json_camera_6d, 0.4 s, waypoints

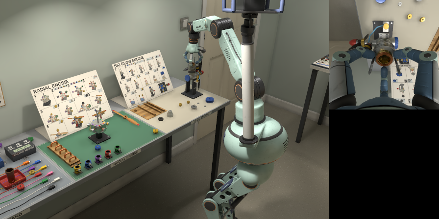R 183 -304 2332, -2 87 49, -96 11 -24, 46, tips 0 -31 132, 27 15 133, -27 15 133. Base. Camera 1871, 2 -88 -48
{"arm": {"position": [0.183, -0.304, 2.332], "rotation": [0.265, 0.475, -0.839, -0.964, 0.112, -0.241], "gripper": 0.046, "thumb": [0.000, -0.031, 0.132], "index": [0.027, 0.015, 0.133], "middle": [-0.027, 0.015, 0.133]}, "base": [0.000, 0.000, 0.000]}

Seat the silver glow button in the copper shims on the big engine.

{"arm": {"position": [0.185, -0.351, 2.300], "rotation": [0.265, 0.475, -0.839, -0.964, 0.112, -0.241], "gripper": 0.045, "thumb": [0.000, -0.031, 0.132], "index": [0.027, 0.015, 0.133], "middle": [-0.027, 0.015, 0.133]}, "base": [0.000, 0.000, 0.000]}
